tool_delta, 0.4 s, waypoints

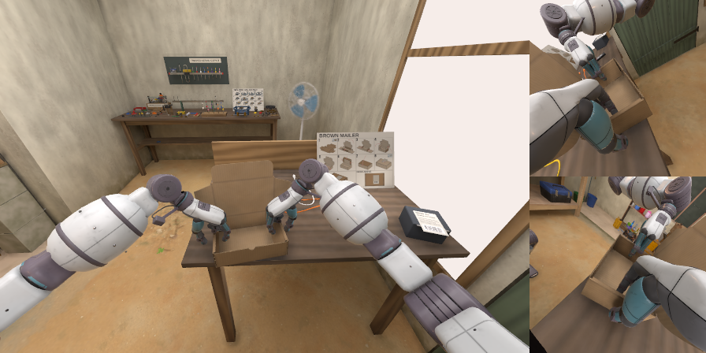R 57 543 511, 0 100 0, -98 0 -20, 16, tips 21 32 153, 23 84 155, 9 54 91. L -179 541 463, 0 100 1, -98 0 -18, 30, tips 21 -23 153, 22 -94 154, 8 -54 93. Base. Head 0 31. Camera 1413, 0 52 85, 100 0 0

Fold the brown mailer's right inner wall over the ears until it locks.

R498495502499501500494t500506500i500498500m500500502 L500502510501502500500t500500500i500500500m501500503 B500500500
